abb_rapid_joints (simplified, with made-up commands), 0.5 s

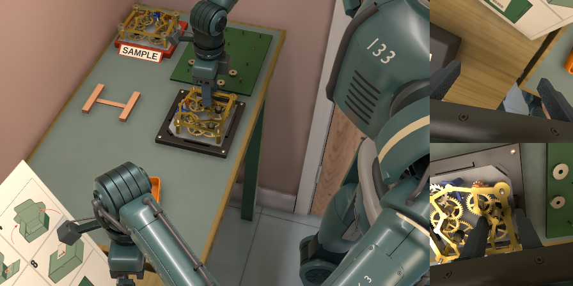R joints 84 67 -117 115 74 -62 64, 356 -309 51, -2 1 -100, -21 -98 0, 38. L joints 57 42 -61 102 67 -100 51, 456 204 137, 0 0 -100, 0 -100 0, 110. Torso joints 502. Base. Camera 331 665 940, 1 -68 -73, -100 -3 1
T_ROB_R: MoveAbsJ [84.3,67.1,-116.9,114.7,74.5,-62.5,64.2], v10, fine, tool0;
T_ROB_R: g_MoveTo 38.0;
T_ROB_L: MoveAbsJ [56.5,42.4,-60.7,101.9,67.3,-99.5,51.3], v10, fine, tool0;
T_ROB_L: g_MoveTo 110.0;
Set_torso [502.4];
Set_base [0.0,0.0,0.0];

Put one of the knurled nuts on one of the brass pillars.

T_ROB_R: MoveAbsJ [86.7,69.2,-115.7,116.4,76.5,-65.5,59.3], v50, fine, tool0;
Set_base [-0.2,0.0,0.0];
